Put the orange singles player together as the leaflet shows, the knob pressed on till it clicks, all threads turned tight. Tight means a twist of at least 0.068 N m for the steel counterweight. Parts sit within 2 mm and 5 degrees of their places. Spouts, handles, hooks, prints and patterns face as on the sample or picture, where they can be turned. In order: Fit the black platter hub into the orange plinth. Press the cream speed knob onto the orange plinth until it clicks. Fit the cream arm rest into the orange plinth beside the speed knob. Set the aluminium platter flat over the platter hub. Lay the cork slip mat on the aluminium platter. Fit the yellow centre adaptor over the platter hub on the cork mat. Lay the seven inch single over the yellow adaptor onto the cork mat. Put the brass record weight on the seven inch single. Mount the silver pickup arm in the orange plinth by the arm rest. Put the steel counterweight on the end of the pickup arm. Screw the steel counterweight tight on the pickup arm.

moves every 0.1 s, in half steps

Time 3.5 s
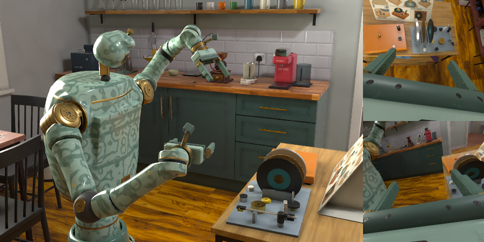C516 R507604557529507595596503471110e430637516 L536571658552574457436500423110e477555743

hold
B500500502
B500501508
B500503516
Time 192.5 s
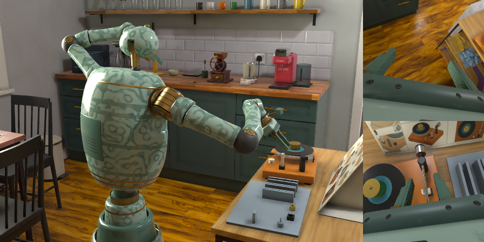C516 R606644653565572476466499406042e553617597 L465571787561574528542500409110e361544761

R506510498503500510482
R512520495507500520500
R516526491511500528500
R515528493512500529500
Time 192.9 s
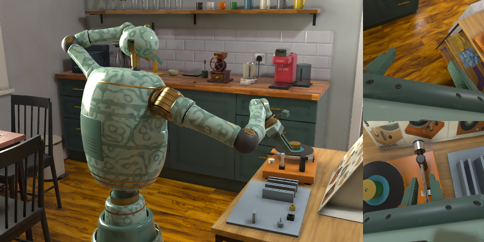C516 R609648652554581479466498406024e553616597 L465571787561574528542500409110e361544761

R512526495510500521500
R506524498505498512500
R502520499
R500516500
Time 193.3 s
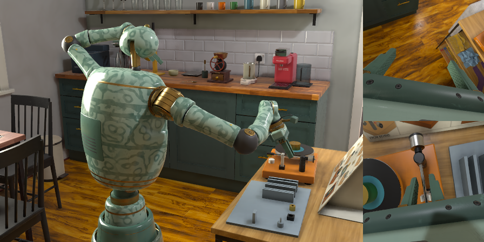C516 R610654652545588483466499406024e553617597 L465571787561574528542500409110e361544761

R500510500
hold
hold
R499498498500500500483
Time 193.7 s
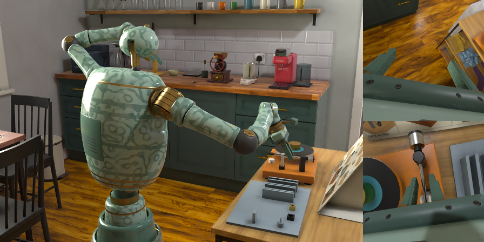C516 R610655652545587483466499406024e553617597 L465571787561574528542500409110e361544761

hold
hold
hold
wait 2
R498500501500500500518
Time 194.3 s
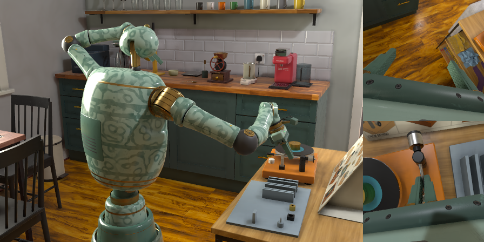C516 R610655652545588483466499406006e553617597 L465571787561574528542500409110e361544761

hold
hold
hold
R499496498
R499492498
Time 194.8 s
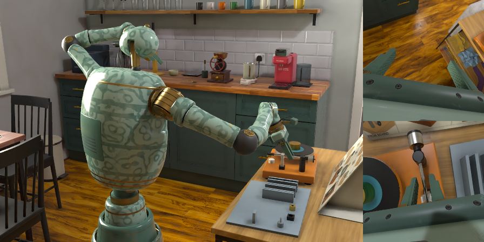C516 R610655652545588483466499406024e553617597 L465571787561574528542500409110e361544761

R500484500500500497500
R497478500499500493500
R493472501495500488517
R490466503493502482500
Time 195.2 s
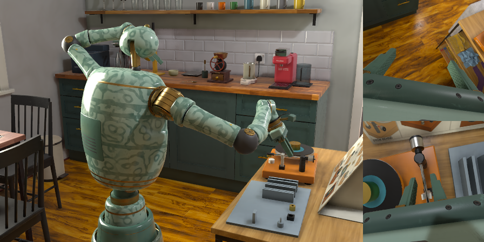C516 R610650652550585481466499406041e553616597 L465571787561574528542500409110e361544761

R488468505492502478500
R488472505491500477500
R490478503492500481500
R491486502494500487500
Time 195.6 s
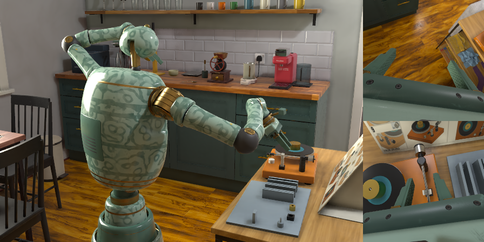C516 R607644653562574476466499406041e553616597 L465571787561574528542500409110e361544761

R496492501496500493500
R497498500
hold
hold
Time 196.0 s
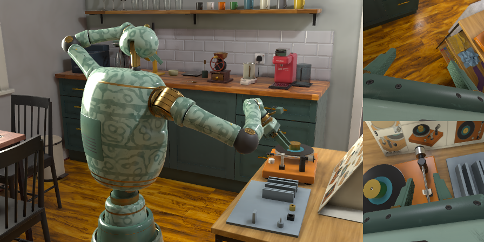C516 R607643653565572475466498406041e553616597 L465571787561574528542500409110e361544761

R500486500500500500539
R500468500
R499450498
R499438498
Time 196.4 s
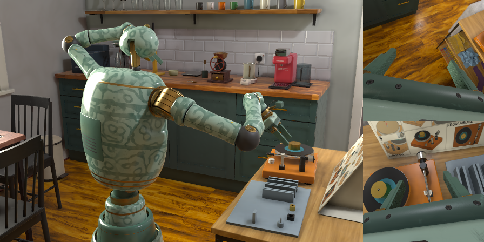C516 R607635653565572475466498406080e554614598 L465571787561574528542500409110e361544761

R500446500
R500462500
R499480498e506482498
hold
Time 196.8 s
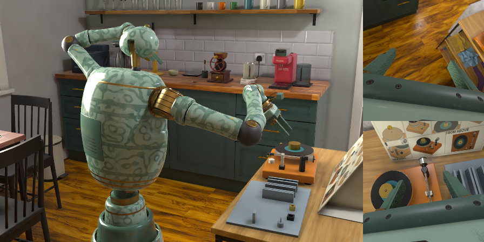C516 R607628653565572475466498406080e556610599 L465571787561574528542500409110e361544761

hold
R500500500
hold
hold
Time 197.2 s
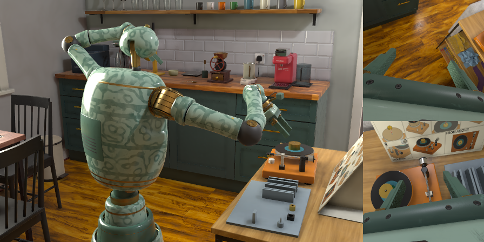C516 R607628653565572475466498406080e556609599 L465571787561574528542500409110e361544761

hold
hold
hold
hold
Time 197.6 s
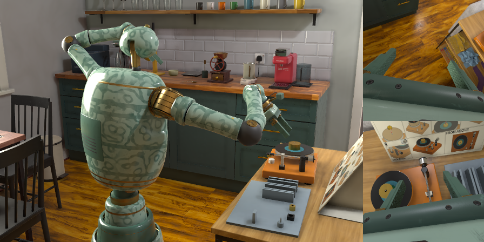C516 R607628653565572475466498406080e556609599 L465571787561574528542500409110e361544761

done
